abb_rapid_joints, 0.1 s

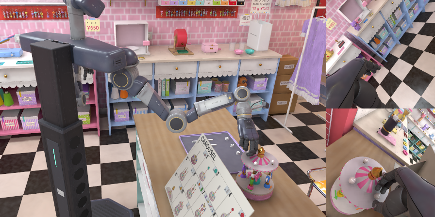R joints 69 56 -12 58 -27 -102 70, 230 -748 175, 0 0 -100, -76 -65 0, 21, tips 15 29 124, 24 65 125, 6 65 125, -10 40 66, -22 39 59. L joints 21 27 11 122 1 -112 -9, 410 368 218, 0 0 -100, -92 -39 1, 96, tips 15 12 123, 21 -106 124, 4 -106 125, -13 -107 122, -28 -104 102. Torso joints 616. Base. Camera -817 -964 858, 76 47 -44, 54 -84 3
T_ROB_R: MoveAbsJ [69.3,55.7,-12.1,57.5,-26.8,-102.4,69.7], vmax, fine, tool0;
T_ROB_R: g_MoveTo 20.8;
T_ROB_R: Set_thumb [14.7,28.9,124.3];
T_ROB_R: Set_index [23.7,64.7,125.4];
T_ROB_R: Set_middle [6.2,64.7,125.2];
T_ROB_R: Set_ring [-9.8,40.2,65.9];
T_ROB_R: Set_little [-21.7,39.4,59.1];
T_ROB_L: MoveAbsJ [20.9,27.0,11.1,122.3,0.8,-112.5,-8.7], vmax, fine, tool0;
T_ROB_L: g_MoveTo 96.0;
T_ROB_L: Set_thumb [15.0,12.0,123.1];
T_ROB_L: Set_index [21.1,-105.7,124.2];
T_ROB_L: Set_middle [4.0,-106.2,125.3];
T_ROB_L: Set_ring [-12.6,-106.9,121.5];
T_ROB_L: Set_little [-28.2,-104.4,102.2];
Set_torso [616.4];
Set_base [0.0,0.0,0.0];

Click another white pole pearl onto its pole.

T_ROB_R: MoveAbsJ [69.2,55.5,-12.1,57.2,-26.8,-102.1,70.0], vmax, fine, tool0;
T_ROB_R: g_MoveTo 21.1;
T_ROB_R: Set_index [23.6,65.4,125.4];
T_ROB_R: Set_middle [6.2,64.5,125.2];
T_ROB_R: Set_ring [-9.9,40.2,65.5];
T_ROB_R: Set_little [-21.5,39.5,58.9];
Set_base [-0.1,-0.1,0.0];
